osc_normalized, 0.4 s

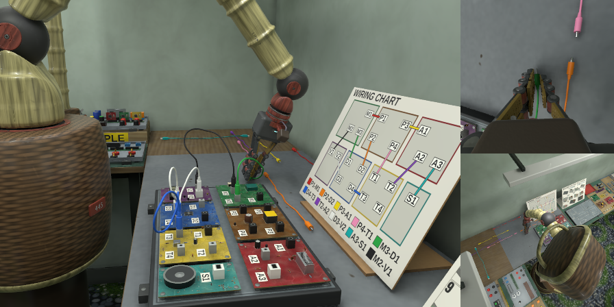R 499 312 828, -39 9 -92, 80 53 -29, 11. Base. Camera 711 -701 1160, -25 93 -26, 96 26 1

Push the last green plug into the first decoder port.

[-0.007, -0.078, 0.353, -0.054, 0.039, -0.085, 0.89, 0.000, 0.000, 0.000]
